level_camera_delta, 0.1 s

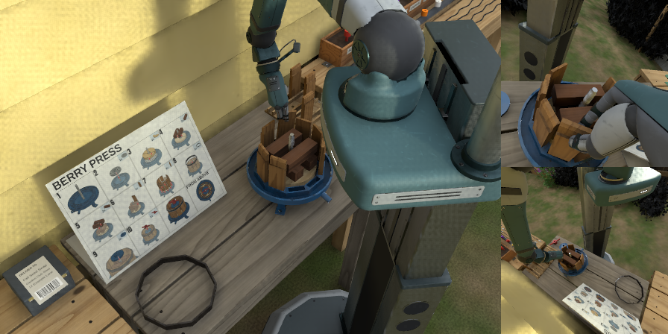R 92 971 1108, 23 96 13, 5 12 -99, 0, tips 15 35 124, 16 55 126, 7 45 63. Base. Camera 1153, 0 73 68, 100 1 0

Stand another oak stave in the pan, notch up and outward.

R498501499501505496500t500508497i501492497m500500501 B500500500
